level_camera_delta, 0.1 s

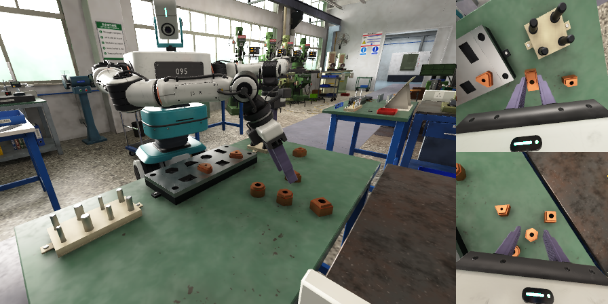R 155 267 530, 45 89 9, 16 1 -99, 61. L 162 264 853, 1 100 0, 86 -1 51, 30. Base. Camera 1184, -1 36 93, 100 2 0

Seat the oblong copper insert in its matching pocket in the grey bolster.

R503524498499500499500 L429500497500489501470 B500500500
